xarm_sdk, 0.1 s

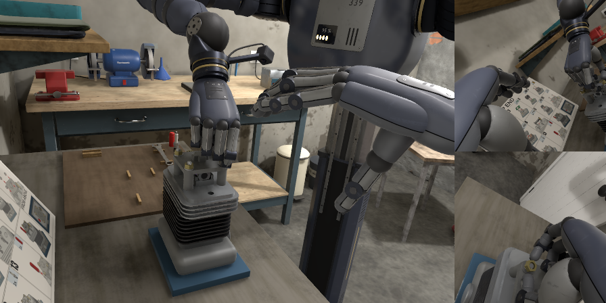R 492 -3 1057, 0 -1 -100, 60 80 -1, 8, tips 17 30 107, 18 64 108, 7 43 73, -10 41 64, -22 40 57. L 594 196 1166, 3 -65 -76, -4 76 -65, 96, tips 15 12 123, 21 -106 124, 4 -107 125, -13 -107 121, -28 -103 103. Base. Camera 895 335 1286, -72 -58 -36, -65 76 7
right.set_servo_cartesian([491.8, -2.8, 1057.4, -179.3, 0.3, 143.3])
right.set_gripper_position(74)
right.move_thumb(17.1, 30.1, 106.9)
right.move_index(18.0, 63.8, 107.6)
right.move_middle(6.6, 43.2, 73.1)
right.move_ring(-10.3, 41.4, 63.9)
right.move_little(-22.1, 40.0, 57.4)
left.set_servo_cartesian([593.8, 196.0, 1166.0, -139.8, 0.1, -177.3])
left.set_gripper_position(850)
left.move_thumb(15.3, 12.4, 122.9)
left.move_index(21.3, -105.8, 124.2)
left.move_middle(4.4, -106.6, 125.0)
left.move_ring(-12.6, -106.9, 121.5)
left.move_little(-27.9, -103.0, 103.0)
base.move(0.0, 0.0, 0.0)

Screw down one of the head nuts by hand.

right.set_servo_cartesian([493.9, -1.4, 1058.2, -179.8, -0.2, 158.3])
right.set_gripper_position(70)
right.move_thumb(17.9, 31.0, 106.0)
right.move_middle(6.6, 43.2, 73.3)
right.move_ring(-10.4, 41.4, 65.2)
right.move_little(-21.8, 39.7, 57.9)
left.set_servo_cartesian([594.1, 196.0, 1165.8, -139.8, 0.1, -177.3])
left.move_thumb(15.8, 11.6, 123.5)
left.move_index(21.3, -106.0, 124.3)
left.move_middle(3.9, -106.0, 125.4)
left.move_little(-28.1, -104.7, 102.5)
base.move(-0.2, 0.0, 0.0)
